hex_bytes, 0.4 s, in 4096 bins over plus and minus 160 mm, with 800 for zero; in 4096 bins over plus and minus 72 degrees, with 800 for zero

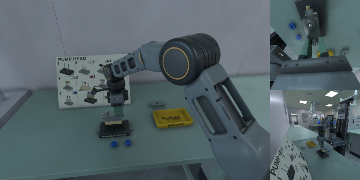R -85 423 568, 0 100 0, -10 0 99, 24. Base. Camera 544, -1 49 87, 100 2 0

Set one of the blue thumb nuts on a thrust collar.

7315B17848008008009BF800800800
